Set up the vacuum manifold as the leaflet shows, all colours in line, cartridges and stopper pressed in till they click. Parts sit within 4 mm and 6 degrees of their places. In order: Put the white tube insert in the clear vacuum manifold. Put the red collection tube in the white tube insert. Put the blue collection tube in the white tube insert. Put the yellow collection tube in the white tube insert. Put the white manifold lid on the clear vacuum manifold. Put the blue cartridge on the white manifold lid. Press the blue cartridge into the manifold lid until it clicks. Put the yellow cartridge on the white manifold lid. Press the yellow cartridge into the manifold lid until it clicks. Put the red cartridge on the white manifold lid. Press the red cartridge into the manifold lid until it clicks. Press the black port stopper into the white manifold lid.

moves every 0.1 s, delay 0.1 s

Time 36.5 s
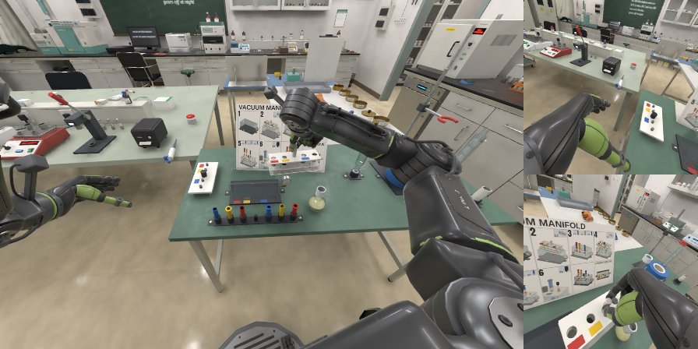C542 R522578372483595526574495567003t515534624i516558626m506545565r490541558l478541552e582557323 L402587328549571551571500430096t515512623i521394624m504394625r487393622l472396602e443501274 E481542

R445513503500499499500e455482514 Le499501501
R447513502e455480510
R455511501501499499500e461479506
R467509499e468483503
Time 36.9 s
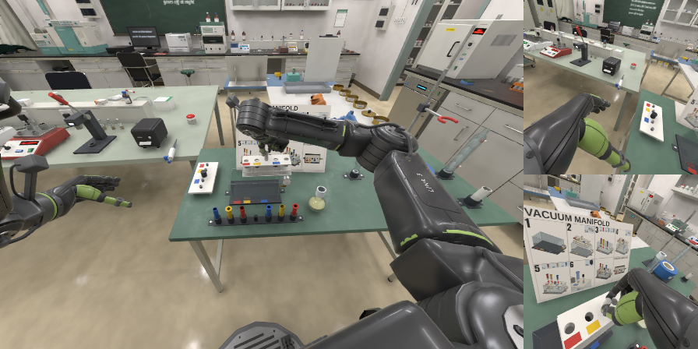C542 R499585374484595525573494568003t516534625i516558626m506545565r490542557l478541552e562551329 L402587328549571551571500430096t515512623i521394624m504394625r487393622l472396602e444501274 E481542

R482504498e482490501
R494501498e494496500
Rt500509498i502490497
hold
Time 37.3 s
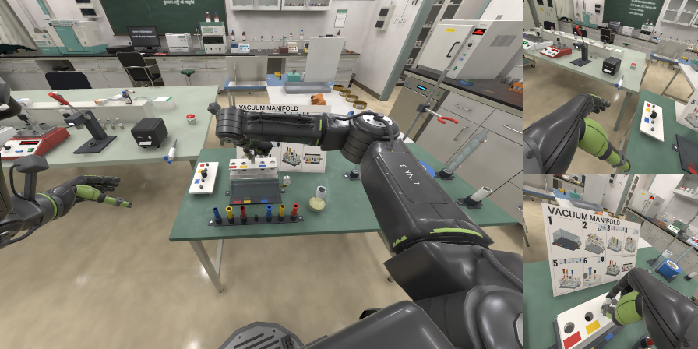C542 R489588374485595526573493568003t516534625i516558626m506545565r490542557l478541552e553546330 L402587328550571551571500430096t515512623i521394624m504394625r487393622l472396602e444501274 E481542

hold
R500498499
hold
R500498498500501499500
